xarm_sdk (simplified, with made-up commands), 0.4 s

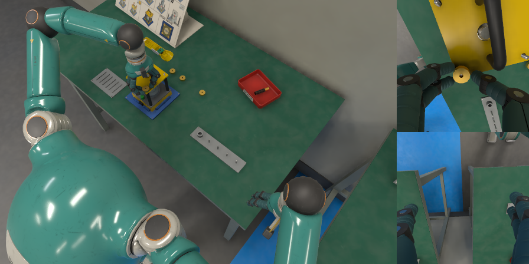R 322 -427 203, 1 1 -100, 0 100 1, 126, tips 0 -75 146, 12 74 147, -12 74 147. L 420 166 152, -1 0 -100, 93 -36 -1, 23, tips 0 20 145, 12 -20 146, -12 -20 146. Base. Camera 97 -376 968, 33 31 -89, 65 -76 -2
right.set_servo_cartesian([321.8, -426.9, 203.4, 179.5, 0.5, 179.9])
right.set_gripper_position(850)
right.move_thumb(0.0, -74.9, 145.6)
right.move_index(11.5, 73.7, 146.7)
right.move_middle(-11.5, 73.7, 146.7)
left.set_servo_cartesian([420.4, 165.8, 151.8, -179.6, 0.3, 68.8])
left.set_gripper_position(156)
left.move_thumb(0.0, 20.5, 144.7)
left.move_index(11.5, -19.7, 146.3)
left.move_middle(-11.5, -19.7, 146.2)
base.move(0.0, 0.0, 0.0)

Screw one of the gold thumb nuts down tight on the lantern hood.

right.set_servo_cartesian([322.0, -426.8, 203.4, 179.5, 0.5, 179.9])
right.move_index(11.5, 73.6, 146.8)
left.set_servo_cartesian([420.7, 165.8, 152.1, -179.6, 0.3, 79.8])
left.set_gripper_position(167)
left.move_thumb(0.0, 21.2, 145.7)
left.move_index(11.5, -19.9, 146.2)
left.move_middle(-11.5, -19.6, 146.2)
